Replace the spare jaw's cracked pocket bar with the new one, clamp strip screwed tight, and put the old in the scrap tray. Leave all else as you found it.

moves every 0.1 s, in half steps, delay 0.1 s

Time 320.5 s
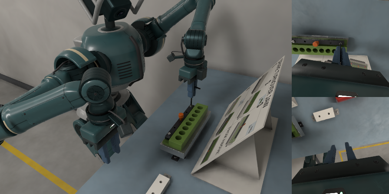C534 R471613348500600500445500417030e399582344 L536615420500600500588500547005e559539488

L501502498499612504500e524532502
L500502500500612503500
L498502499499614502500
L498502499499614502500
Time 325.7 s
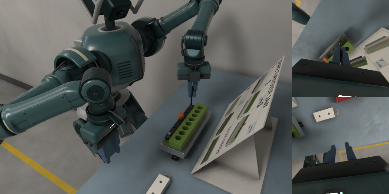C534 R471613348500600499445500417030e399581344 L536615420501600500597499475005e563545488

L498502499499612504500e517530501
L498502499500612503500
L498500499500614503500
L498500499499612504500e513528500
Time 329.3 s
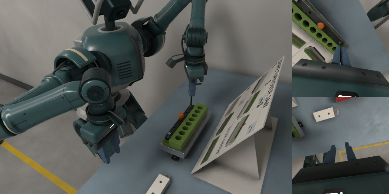C534 R471613348500600499445500417030e399582344 L536614420500600500499500600005e549529488

L500508500
L500514500500508500500
L500510500500548500500
L500504500500592500500
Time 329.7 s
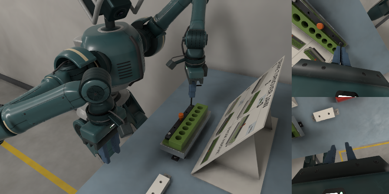C534 R471613348500600500445500417030e399582344 L536615420500600500514500599005e551530487

L500502500499612502500
L500502500499616504500
L500502500500616503500e530534505
L500502500500618503500
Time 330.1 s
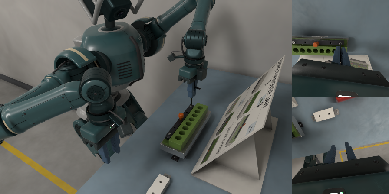C534 R471613348500600499445500417030e399582344 L536616420500600500584500554005e558538488

L500502500500616503500
L500502500499610504500e521532502
L500502500500584503500
L498502499499554502500
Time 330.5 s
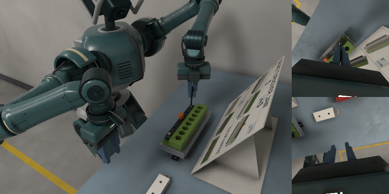C534 R471613348500600499445500417030e399582344 L536616420500600500597500476005e562544488

L498502499499540502500
L498502499499538502500
L498502499499538502500
L498500499500536503500
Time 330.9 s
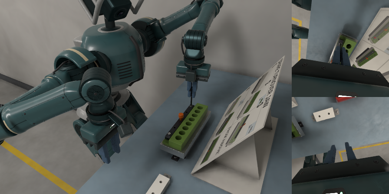C534 R471613348500600499445500417030e399582344 L536616420501600500588500452005e564547489

L498500499500536503500
L498500499499536502500
L498500499499538502500
L498500499499536502500
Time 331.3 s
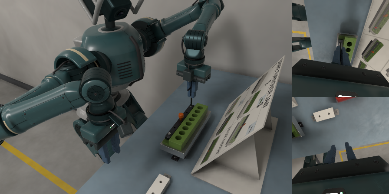C534 R471613348500600499445500417030e399582344 L536616420500600500571500430005e565550489

L498500499499528502500
L498500499500518500500
L498500499500514500500e498496499
L498500499500512500500
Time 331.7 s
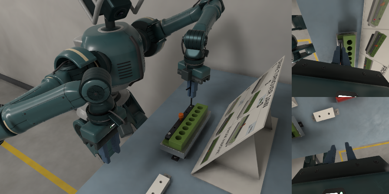C534 R471613348500600499445500417030e399582344 L536616420500600500560500420005e566550488

L498500499500512500500
L500500500500500500500
hold
hold
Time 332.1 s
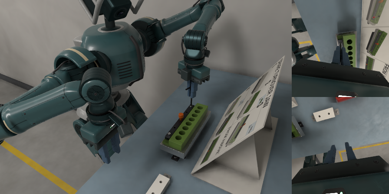C534 R471613348500600499445500417030e399582344 L536616420500600500558500418005e566550488

hold
hold
L500500500500518500500
L500500500500536500500
L500500500500544500500
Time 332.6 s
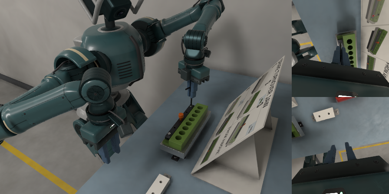C534 R471613348500600500445500417030e399582344 L536616420500600500547500412005e566551488

L500500500500542500500
L500500500500528500500
hold
hold
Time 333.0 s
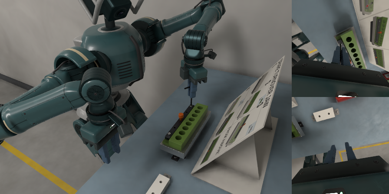C534 R471613348500600499445500417030e399582344 L536616420500600501529500404005e567553488

L500500497500476500500
L500498497498454499500
L500494500498464499500e493484502
R503498503501502498500 L500484500500484500500
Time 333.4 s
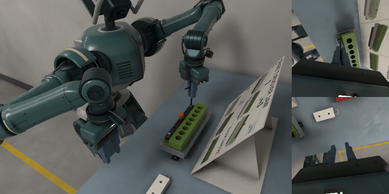C534 R471613348500600500445500417030e399581344 L536615420500600500549500413005e566551488

R515492516507516495500 L500466500500496500500
R531486534514532493500 L498452499499502502500
R550478553523550491500 L494454495489518507500
R564472567530564489500 L488464487480534512500
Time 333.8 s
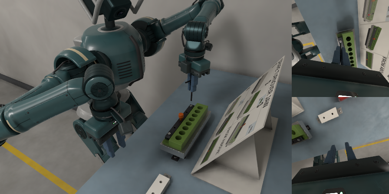C534 R478610355506599509428510432030e404581342 L536606420498600497546498411005e566549491

R570468575539572491500 L481480482470546514500
R573464578544576495500 L477490478463554516500
R575464579545574499500 L477494478458556512500e524542539
R575464579548572502500 L478494479457554508500e522544539
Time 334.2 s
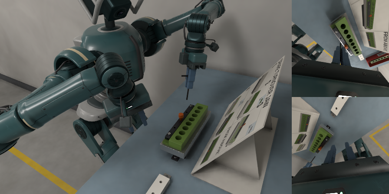C534 R493602372521593531405526485030e413579338 L531603415484595475511476404005e570556498

R575462579553570508500e539488491 L476492479454554505500e521550537
R573462578555566513500 L476492479451552503500e518554534
R568466571552560513500 L478492479450548500500
R559476563546550513500 L480492480453544497500
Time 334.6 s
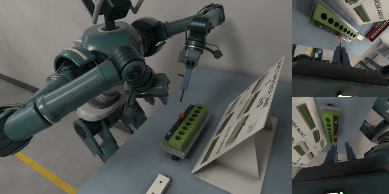C534 R509594389534579551410513541030e422577337 L526601411468581452476444421005e574567505

R544492550533532510500 L483492486460534495500
R531510537519516506500 L488494490471522497500
R524524531507506501500 L494498495486510498500
R522532529 L498500499496504499500
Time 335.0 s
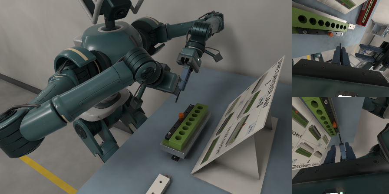C534 R517596398539571558417500556030e429577336 L524600409461571441461429441005e576574508

R519532527 L500500500
R516528524
R510518513
hold
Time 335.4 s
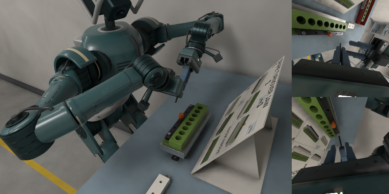C534 R520601403539571558417500556030e433578335 L524600409461571441461429441005e576575508

hold
hold
R505510507
R508520515e513500500
R510522519e516498500
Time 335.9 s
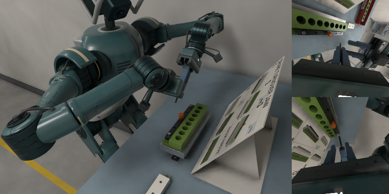C534 R521603404539571558417500555030e435579335 L524600408461571441461429441005e576575508

R510518516e516500500
R505512510e510502501
Re500498500
R500500500
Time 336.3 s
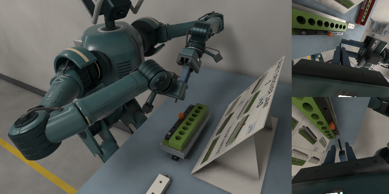C534 R522606407539571558417500555030e437578335 L524600408461571441461429441005e576575508

R500498500500500500470
R500500500
hold
hold
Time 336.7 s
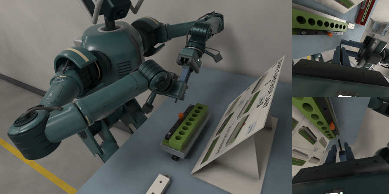C534 R522606407539571558417500555016e437578335 L524600408461571441461429441005e576575508

hold
hold
L500500500500500500519
hold
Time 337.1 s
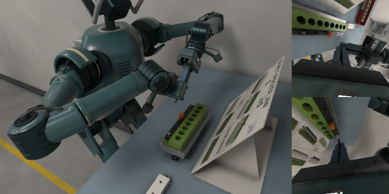C534 R522606407539571558417500556005e437578335 L524600408461571441461429441006e576574508

hold
hold
hold
hold
L508484512
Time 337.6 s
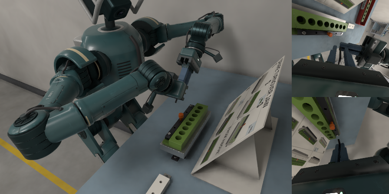C534 R522606407539571558417500555005e437578335 L524600408461571441461429441024e576574508

L516468527
L528456542
L535452551505500497500
L540466561519500487500
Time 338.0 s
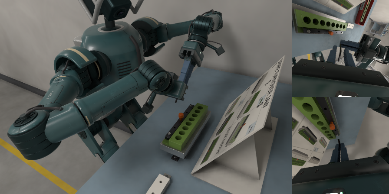C534 R522606407539571558417500555005e437578335 L528593415461571441461430441024e575573517

L544484569531502479500e488456521
L546494573539502476500
L546496576542500472500
L546498576542500472500
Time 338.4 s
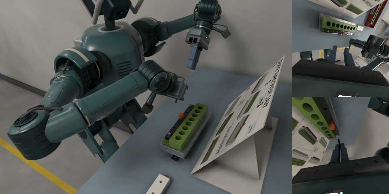C534 R522606407539571558417500555005e437578335 L539589432475590463450455426024e573564521

L549496575542500472500
L547496574540500474500
L542494567536500476500e489470504
L534496553530500481500e490474502
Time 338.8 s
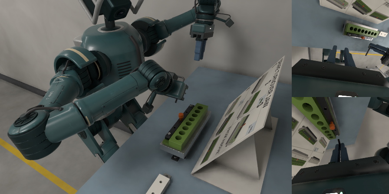C534 R522606407539571558417500555005e437578335 L548588446491599487445484418024e570558522

L524496536522500487500e490476502
L513498519512500492500
L504500508
hold
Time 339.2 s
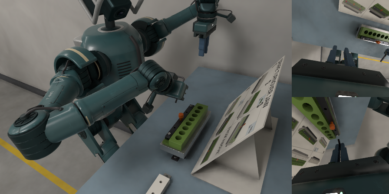C534 R522606407539571558417500555005e437578335 L552588453500600500445500417024e569555523

hold
B500500501
B500498508
B500494520
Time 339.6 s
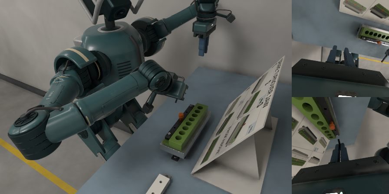C534 R523606407539571559416500555005e438578335 L552588454500600500446500416024e569555524

B501490534
B502486547
L501500499 B502483558
B502480567
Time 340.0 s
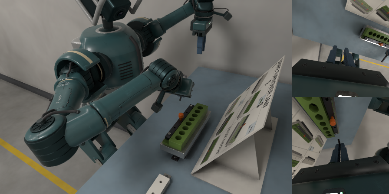C534 R528606412530571563410500543005e453578329 L550588461500600500457500410024e557555533

B502479571
B503479573
B503479572
B503480567
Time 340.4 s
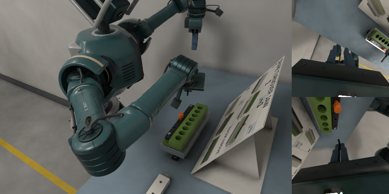C534 R535606421514571569402500520005e480578323 L545588475500600500481500402024e537555545

R500500500 B502483559
B501486549
B501489538
B501493524
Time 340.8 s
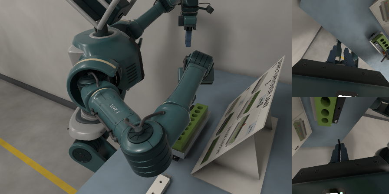C534 R538606427505571570400500507005e499578322 L541588481500600500493500400024e521555551

B500497510
hold
hold
hold
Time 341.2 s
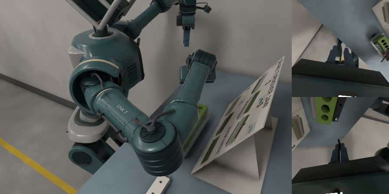C534 R538606427504571570400500505005e501578322 L540588482500600500495500400024e519555551

hold
R518510515491498499500
R539524533480498498500
R560536551468496500500
R577544562461496499500
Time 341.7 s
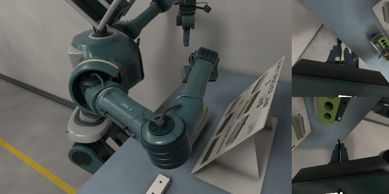C534 R544610432503578563400501504005e513575332 L540588482500600500495500400024e519555551

R585548568457494498500
R586548570457494498500
R586548572455494499500e567470657
R586546570455494499500e552484668
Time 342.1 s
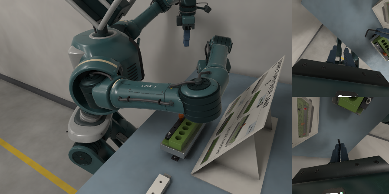C534 R564622449500595531400501498005e532569363 L540588482500600500495500400024e519555551

R578540562461494499500e531498658
R567538553466494499500
R555540542472496499500
R539548533480496498500
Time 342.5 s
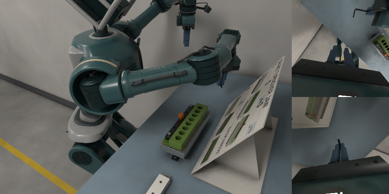C534 R577629460499600507400500493005e536571396 L540588482500600500495500400024e519555551

R524556519489498499500
R511562507
R504558501
R502544499
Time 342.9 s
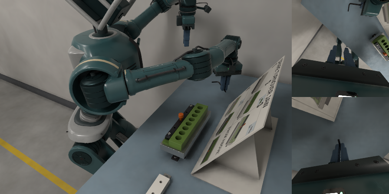C534 R581642464499600500400499492005e536579405 L540588482500600500495500400024e519555551

R500530500
R500524500
R500518500
hold
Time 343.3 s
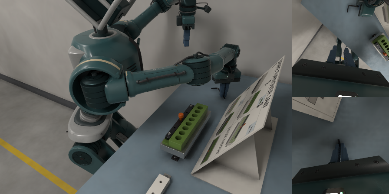C534 R581648464500600500400500492005e536582405 L540588482500600500495500400024e519555551

hold
R500502500500500500521
hold
hold
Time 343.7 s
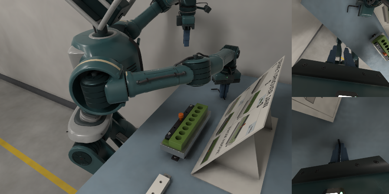C534 R581648464500600500400500492009e536582405 L540588482500600500495500400024e519555551

hold
hold
hold
R502494499
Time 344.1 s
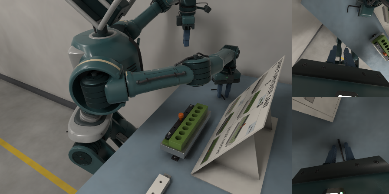C534 R581648464500600500400500492026e536582405 L540588482500600500495500400024e519555551

R502474499
R500448500
R498428501
R500416500
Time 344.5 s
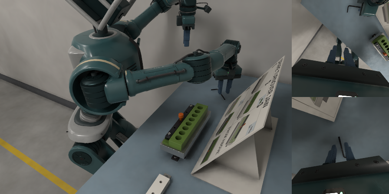C534 R582638464500600500400500492026e535577404 L540588482500600500495500400024e519555551

R500410500
R500410500
R498416501
R498428501
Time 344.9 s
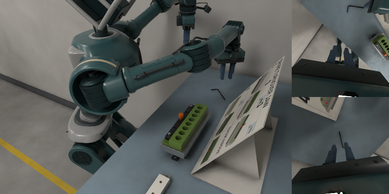C534 R581617464500600500400500493026e534567405 L540588482500600500495500400024e519555551

R500446500
R500466500
hold
R500498500
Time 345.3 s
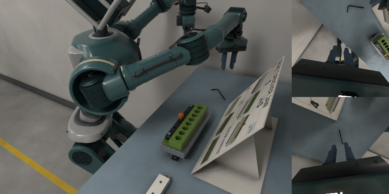C534 R581611464500600500400500493026e532564407 L540588482500600500495500400024e519555551

hold
hold
hold
hold
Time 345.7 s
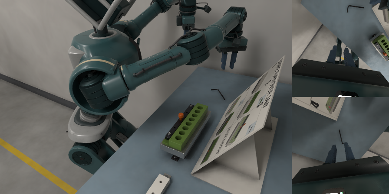C534 R582611464500600500400500493026e532564407 L540588482500600500495500400024e519555551

hold
hold
hold
hold
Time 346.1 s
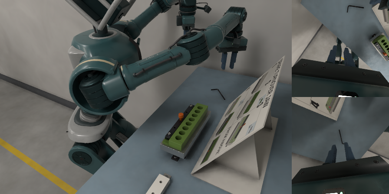C534 R582611464500600500400500493026e532564407 L540588482500600500495500400024e519555551

done
